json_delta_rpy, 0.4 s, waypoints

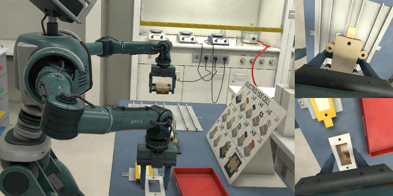R 339 -383 61, 0 1 -100, 99 -13 0, 55. L 504 345 140, 0 -1 -100, 99 -13 0, 95. Base. Camera 128 -1343 619, 17 94 -29, 99 -16 5

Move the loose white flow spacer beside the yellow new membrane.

{"right": {"position": {"x": -4.2, "y": 123.7, "z": 3.5}, "rotation": {"roll": 0.1, "pitch": 0.1, "yaw": 0.0}, "grip": 0.41}, "left": {"position": {"x": -0.2, "y": -0.2, "z": 1.5}, "grip": 0.77}, "base": {"forward": 0.0, "left": -0.1, "turn_left": 0.0}}
